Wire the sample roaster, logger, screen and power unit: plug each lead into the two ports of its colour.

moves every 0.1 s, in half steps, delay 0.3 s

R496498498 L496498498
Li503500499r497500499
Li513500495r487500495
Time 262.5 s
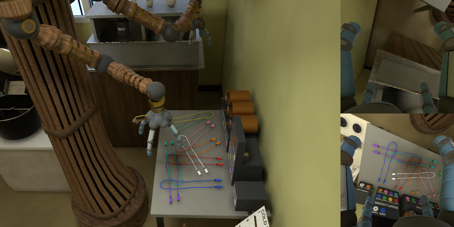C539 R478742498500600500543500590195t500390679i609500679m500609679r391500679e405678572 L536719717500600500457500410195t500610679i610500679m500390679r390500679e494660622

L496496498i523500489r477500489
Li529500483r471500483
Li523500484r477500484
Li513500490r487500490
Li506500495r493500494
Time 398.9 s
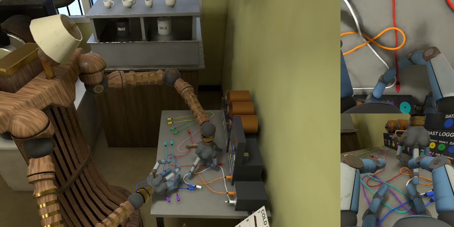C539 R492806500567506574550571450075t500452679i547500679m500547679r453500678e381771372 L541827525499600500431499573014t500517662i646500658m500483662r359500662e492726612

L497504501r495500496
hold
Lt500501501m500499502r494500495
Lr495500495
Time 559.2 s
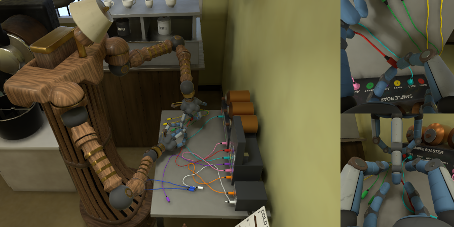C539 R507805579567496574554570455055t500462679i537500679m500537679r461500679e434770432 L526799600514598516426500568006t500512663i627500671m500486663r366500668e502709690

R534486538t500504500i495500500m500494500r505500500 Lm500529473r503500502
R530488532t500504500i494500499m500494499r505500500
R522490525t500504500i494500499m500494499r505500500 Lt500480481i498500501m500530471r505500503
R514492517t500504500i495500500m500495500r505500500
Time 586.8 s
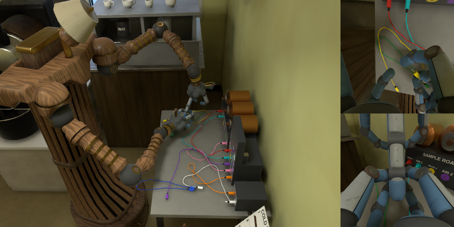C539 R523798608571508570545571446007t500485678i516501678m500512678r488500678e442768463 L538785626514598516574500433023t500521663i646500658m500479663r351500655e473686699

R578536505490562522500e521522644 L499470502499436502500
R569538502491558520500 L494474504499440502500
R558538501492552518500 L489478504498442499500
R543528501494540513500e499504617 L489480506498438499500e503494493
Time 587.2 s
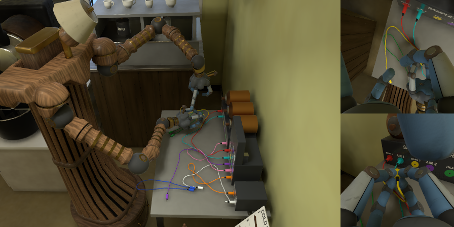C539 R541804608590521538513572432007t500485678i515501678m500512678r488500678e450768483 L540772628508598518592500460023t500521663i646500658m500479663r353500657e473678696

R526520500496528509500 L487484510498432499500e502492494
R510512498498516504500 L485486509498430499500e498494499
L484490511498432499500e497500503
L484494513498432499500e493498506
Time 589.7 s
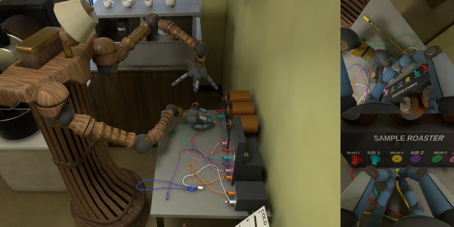C539 R556815607593536496471566431007t500485678i515501678m500512678r488500678e451771515 L530766638486599500500500600023t500521663i646500658m500479663r354500657e462675705

R522498501500500491500t500511494i483499490m500485491r515500491
R531502498498500484500t500510494i484499491m500487492r514500492
R535504500500500480500i485499492r513500492
R529506497499500487500t500509495i486499492m500488493r512500493
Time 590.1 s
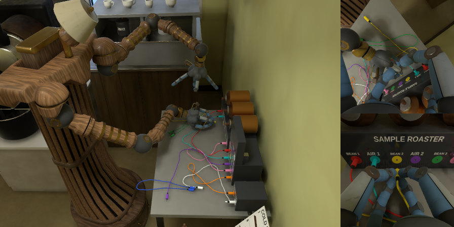C539 R558815607594534496473567431008t500485679i516501678m500512678r488500678e451770516 L530766638486599500500500600023t500521663i646500658m500479663r354500657e462675705

R520508498m500489493
R515508496501500498500i487499493m500489494
R510506498r511500494
R507504499t500508496
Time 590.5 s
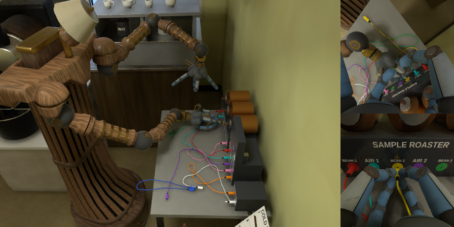C539 R565816608597524495479568430008t500485679i516501678m500513678r488500678e450770521 L531766638486599500500500600023t500521663i646500658m500479663r354500657e462675705

R504502500
R505502498m500489494
R505504498i488499494
R508504497
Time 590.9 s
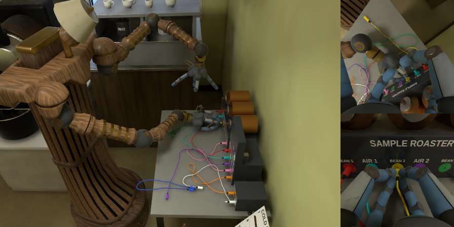C539 R568818608597524495480569430008t500485679i516501678m499513678r488500678e450769524 L530766637486599500500500600023t500521663i646500658m500479663r354500657e462675705

R507506499
hold
hold
R504500495t500512493i483498490m501484490r517500490
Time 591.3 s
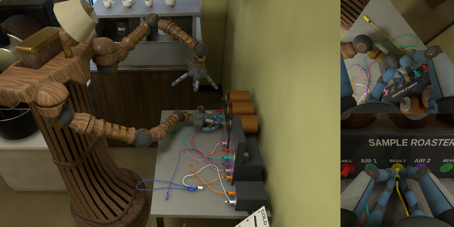C539 R569819607597523495480569430009t500485679i516501678m499513678r487500678e450769525 L530766638486599500500500600023t500521663i646500658m500479663r354500657e463675704

R506498496t500524484i466498476m501468476r533500475
R508498497t500535472i452498456m501453456r547500455
R509500495t500537470i449498452m501451451r550499450
R513502495
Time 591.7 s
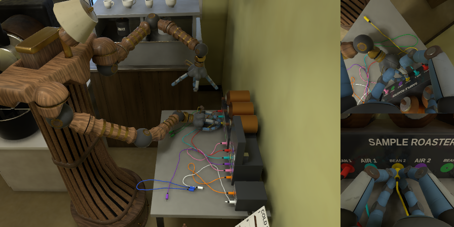C539 R569820607597523495480569430008t500485678i515502678m499513678r487500678e450769526 L530766638486599500500500600023t500521663i646500658m500479663r354500657e463675704

R518502495
R520502493i450497453m502451452
R519504495
R522504494
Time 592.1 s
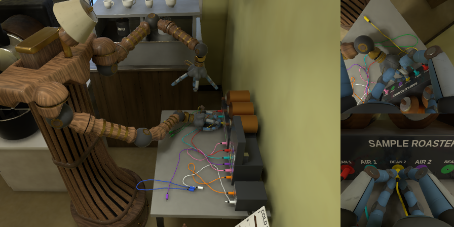C539 R570819608597523495480569430006t500487677i514503677m498512677r489501677e450769526 L530766638486599500500500600023t500521663i646500658m500479663r354500657e463675704

R524504495
hold
R522504494
R511502494
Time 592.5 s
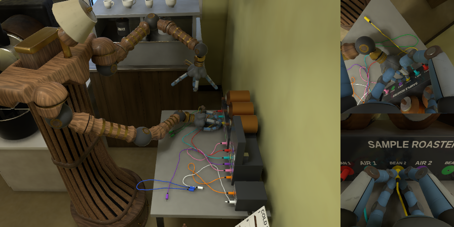C539 R571819608597523495480569430005t500487677i514503677m498512677r489501677e450768528 L530766637486599500500500600023t500521663i646500658m500479663r354500657e463675704

R502502494
R498502495
R497502497
R497502497
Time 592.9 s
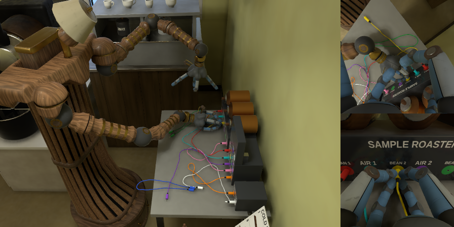C539 R571819607597523495480569430005t500487677i514503677m498512677r489501677e450768527 L530766638486599500500500600023t500521663i646500658m500479663r354500657e463675704

hold
hold
hold
R499502497t500535472i451497454m502452453r548499453
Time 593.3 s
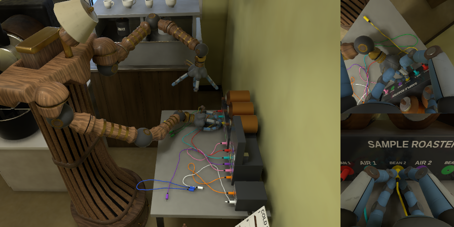C539 R571819607597523495480569430005t500487677i514503677m498512677r489501677e450769526 L531766638486599500500500600023t500521663i646500658m500479663r354500657e463675704

Rt500521483i466497472m502467471r533499471
R500502496t500490497i502497494m502504494r496499494
Rt500474501i530497501m502532501r467499501
Rt500466503i535498503m502539504r461500503
R494498499t500472504i533499505m500540506r459501505
R489508500t500488501i514500502m498530502r469503502
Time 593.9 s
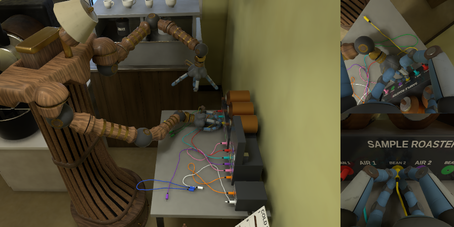C539 R571819607597523495480569430008t500484676i515502676m498512675r488500676e450769526 L530766638486599500500500600023t500521663i646500658m500479663r354500657e463675704

R485512500t500493501m497522500r476504500 L498500499
R476514500t500496501m496516500r482505500 L491508496
R465514500t500503499i494500498m496496499r503504499 L477516492501498498500
R449508502t500511497i485500495m495482497r517505497 L454530485500498496500e486504512
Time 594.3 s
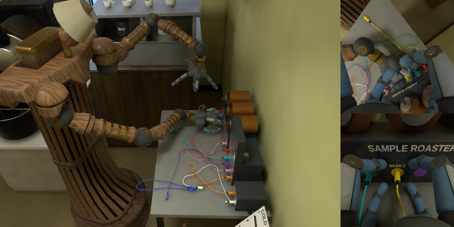C539 R571817607597525495479569430074t500453678i548500678m503547678r453496678e451768526 L530766637486599500500500600023t500521663i646500658m500479663r354500657e463675704

R436498503t500517495i478500492m495474493r526505493 L434542480500496496500e482506516
R428472501500496496500i483500494m497480494r520503494 L423548477500494496500e481512518
R424450495500492496500t500492503i512500505m499510504r489501505 L420552474499494493500e481514520
R421452477501486494500i518500507r481500508 L421552472499494493500e487516514
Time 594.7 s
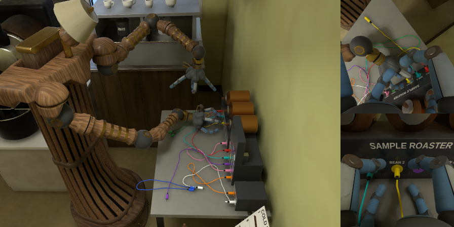C539 R566817607597525495479569430072t500455677i543500677m503546677r453497677e450770522 L526770636488599500499500600023t500521663i646500658m500479663r354500657e461675706

R423462456502480494500t500488504r484500506 L424550474501494494500
R430478439502476494500e489502375 L428550475501494494500
R435490433503474493500e484492371 L432548477501494494500
R437498429503474493500 L433548480500494496500
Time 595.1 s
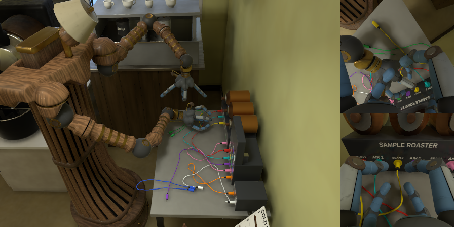C539 R550809606597523502485569429065t500456678i541500678m500541677r457500678e449774507 L509782631493600499494500600023t500521663i646500658m500479663r354500657e456677710

R437498429502472494500 L434552480500494496500
R437498429502470494500 L438556482500496496500
R435498424503468493500 L449560482500498496500
R430500420503464493500 L458564486501498498500e522552494
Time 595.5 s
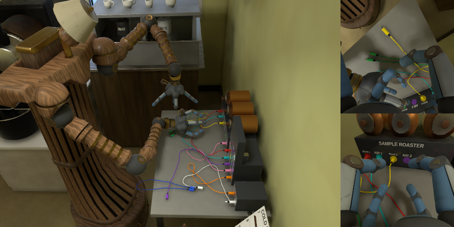C539 R536806593596519520501571430075t500452679i547500679m500547679r452500679e444774479 L495793626497600500490500599023t500521663i646500658m500479663r354500657e455681712

R427500416503464493500 L474554491e519542495
R425498415503464493500 L489536495e512534498
R425498417502464494500 L496518498e507518499
R425500417502466494500 Le505506498
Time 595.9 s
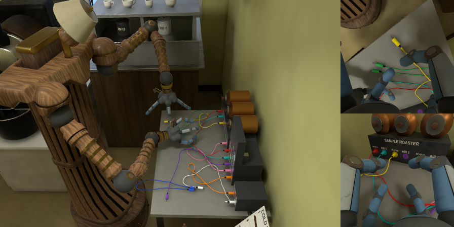C539 R522806578589513543521572434075t500452679i547500679m500547679r452500679e433769450 L484807622500600500487500599023t500521663i646500658m500479663r354500657e458691712

R430500424502472494500
R438500432502478496500
R449500447501484498500
R462500462501488498500
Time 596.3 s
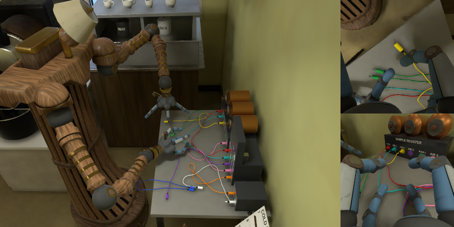C539 R506805561576508564540572443076t500452679i547500679m500548679r452500679e414763426 L482812622500600500487500599023t500521663i646500658m500479663r354500657e459696712

R477498477
R490498489
hold
hold
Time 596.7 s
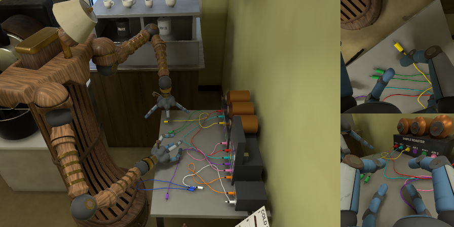C539 R496806549568506573548571449076t500452679i547500679m500548679r452500679e396763416 L482812622500600500487500599023t500521663i646500658m500479663r354500657e459696712

L492504503
L484514506500502500500
L474528510500506500500
L468540514501510498500
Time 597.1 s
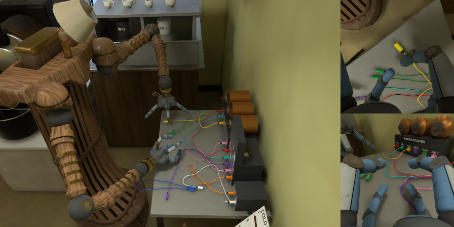C539 R495806548567506574549571449076t500452679i547500679m500548679r452500679e394762415 L482812622500600500487500599023t500521663i646500658m500479663r354500657e459696712

L475544513501508498500
L483542508500504500500
L491536505500502500500
L496528500
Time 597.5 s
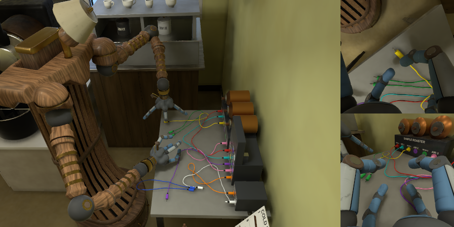C539 R494806548567506574549571449076t500452679i547500679m500548679r452500679e394762415 L478818624500600500491500600023t500521663i646500658m500479663r354500657e457700714

L496518498
L496512498
L498508499
L498506499
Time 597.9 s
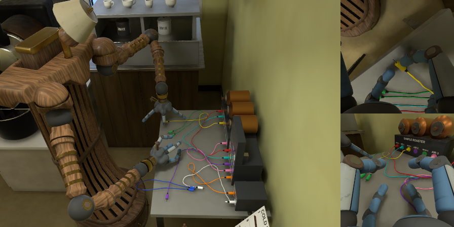C539 R495806548567506574549571449076t500452679i547500679m500548679r452500679e394762415 L476827625500600500493500600023t500521663i646500658m500479663r354500657e457707715

hold
hold
hold
Lt500495500m500505500
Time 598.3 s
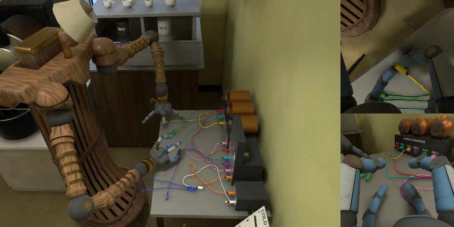C539 R494806548567506574549571449076t500452679i547500679m500548679r452500679e394762415 L476829625500600500493500600023t500521663i646500658m500479663r354500657e457709715

hold
Lt500495500m500506500
Lt500495500m500506499
Lt500495500m500506499
Lt500498500m500503500
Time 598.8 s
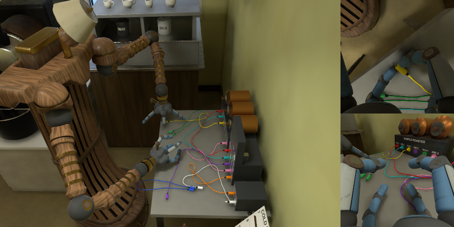C539 R494806548567506574549571449076t500452679i547500679m500548679r452500679e394762415 L476829625500600500493500600014t500517663i646500658m500483663r354500657e457709715

Lt500492493i497500503m500514489r502500502
Lt500483484i492500506m500527474r506500505
Lt500477477m500535462r509500508
Lt500476477i492500506m500535462r508500507
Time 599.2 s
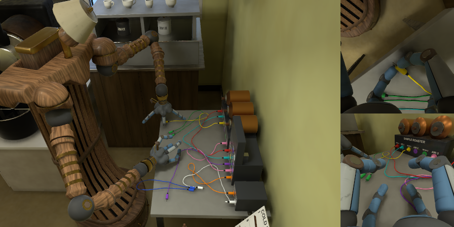C539 R494806548567506574549571449076t500452679i547500679m500548679r452500679e394762415 L476829625500600500493500600008t500513663i646500658m500486664r354500657e457709715

Li492500506r508500506
Li492500505r509500506
L498496499i492500505r508500506
L497494501i492500505e506490496
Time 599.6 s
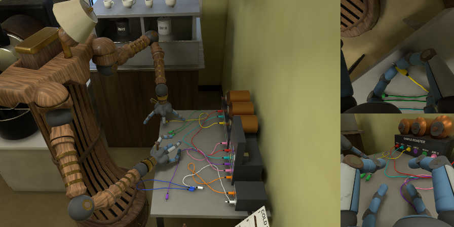C539 R495806548567506574549571449076t500452679i547500679m500548679r452500679e394762415 L476829625500600500493500600006t500512662i637500665m500487663r361500664e457709715

L496490500i492500505
L496482498i491500505r503500502
L499472497i491500504
L502462496
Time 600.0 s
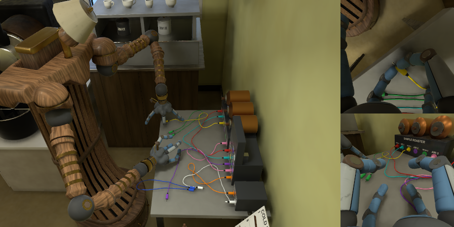C539 R495806548567506574549571449076t500452679i547500679m500548679r452500679e394762415 L476828625501600500493500600006t500512662i627500671m500487663r368500669e457708715

L509450489500510500500i496500502
L520438478501526503500
L531440468500542504500
L542452459502556505500r501500501
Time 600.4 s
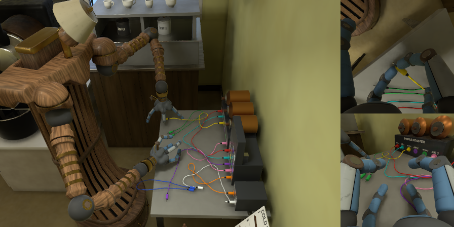C539 R495806548567506574549571449076t500452679i547500679m500548679r452500679e394762415 L476822625500600500494500600006t500512662i617500676m500487662r371500671e457703715

L545464456502564505500
L545472456501566507500e557466439
L542478459502566505500e553474442
L538478462503566503500e548482444
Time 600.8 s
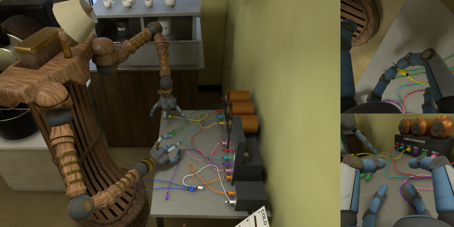C539 R495806548568506574549571449076t500452679i547500679m500548679r452500679e394762415 L484810618498600502529499596006t500512662i616500677m500487662r371500671e465690707

L537478466503566503500e542486444
L535480465506566502500
L535480465506566502500
L535480465506566502500
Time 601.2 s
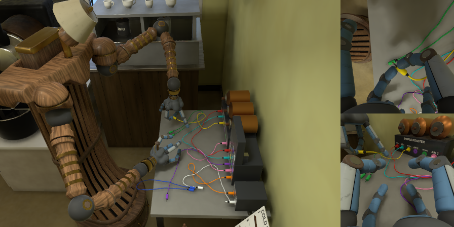C539 R495806548567506574549571449076t500452679i547500679m500548679r452500679e394761415 L494805609495600505572500570006t500512662i616500677m500487662r373500673e476684695

L535480465506566501500e534488447
L535480465506566501500e532486446
L536480463504564500500e527490453
L536478463505564498500e523492456
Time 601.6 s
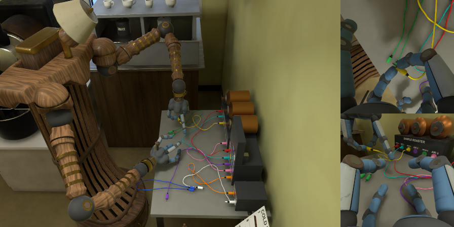C539 R495806548568506574549571449076t500452679i547500679m500548679r452500679e394762415 L502801602497599512597500526006t500512662i616500677m500487662r373500673e484681684

L540476463506566496500e521488450
L544476458506566496500e520488454
L548478453503562497500e519496456
R497498501 L553486449503558497500e522504455
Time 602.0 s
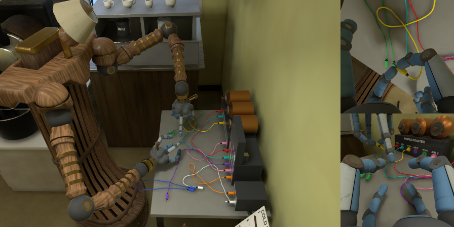C539 R494806548567506574549571449076t500452679i547500679m500548679r452500679e394762415 L511797594504599516597500476006t500512662i616500677m500487662r373500673e490678674

L545498456503542497500
L526514476502518496500
L508518492499504497500
L498510499
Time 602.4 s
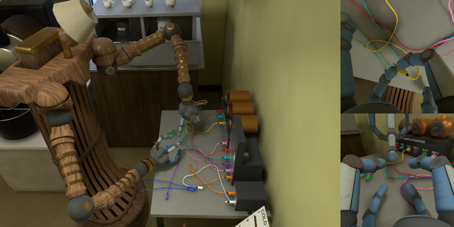C539 R494806548568506574549571449076t500452679i547500679m500548679r452500679e394762415 L523793584513598516577501436006t500512662i616500677m500487662r373500673e494676664

hold
L497498501
hold
hold
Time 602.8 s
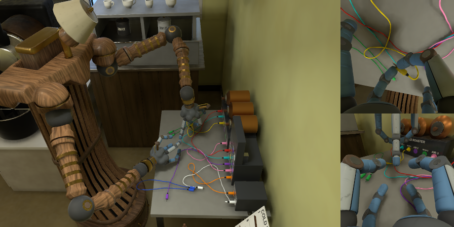C539 R494806548567506574549571449076t500452679i547500679m500548679r452500679e394762415 L525796582514598516574500432006t500512662i616500677m500487662r373500673e496679661

hold
R499498502
hold
R499500502
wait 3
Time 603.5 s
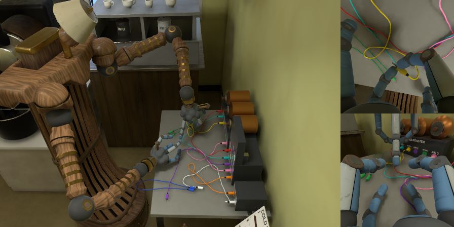C539 R495806548567506574549571449076t500452679i547500679m500548679r452500679e394762415 L525796582514598515574500433006t500512662i616500677m500487662r373500673e496679662

hold
Rt500501500i499500500m500499500r502500500
R503496508t500505500i495500500m500495500r506500500
R509494515
R519490526t500505500i495500500m500495500r506500500
R528486536t500505500i495500500m500495500r506500500
R532484542501502498500t500505500i495500500m500495500r506500500
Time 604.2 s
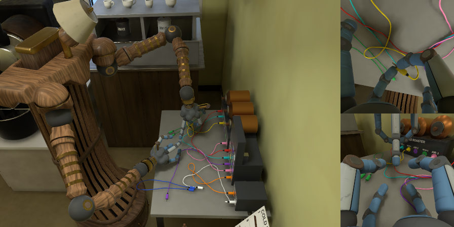C539 R495806548568506574549571450073t500454679i546500679m500546679r454500679e395762415 L525796582514598516574500433006t500512662i616500677m500487662r373500673e496679662

R535484546t500505500i495500500m500495500r506500500
R536486544t500505500i495500500m500495500r506500500
R536484544499502497500t500505500i495500500m500495500r506500499
R536484544t500505500i495500500m500495500r506500499
